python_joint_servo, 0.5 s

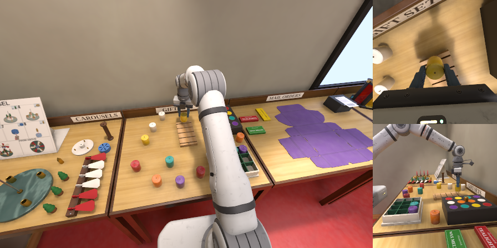R joints -5 50 71 0 59 21, 726 54 87, 0 0 -100, -29 -96 0, 41. Torso joints 489. Base. Camera 5 139 705, 71 -10 -69, -14 -99 0
arm.servo_j([-0.080, 0.873, 1.236, -0.001, 1.031, 0.371])
arm.gripper.move(0.041)
torso.move(0.489)
base.move(0.000, 0.000, 0.000)

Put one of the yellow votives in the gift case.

arm.servo_j([0.045, 0.583, 1.749, 0.002, 0.820, 0.455])
arm.gripper.move(0.038)
base.move(0.000, 0.000, -0.001)
